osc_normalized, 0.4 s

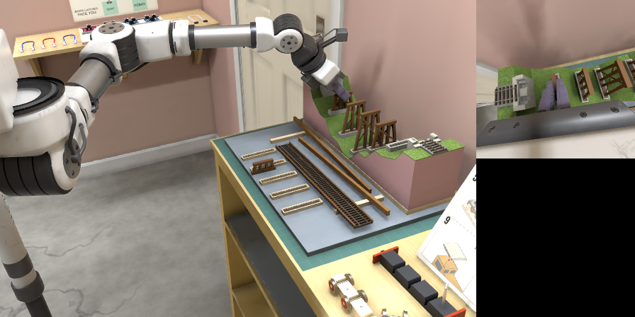R 901 231 123, 64 1 -77, 1 -100 -1, 6. Camera 343 -673 589, 26 82 -52, 94 -34 -7

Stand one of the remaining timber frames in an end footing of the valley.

[0.000, 0.000, 0.000, 0.000, 0.000, 0.000, 0.77]
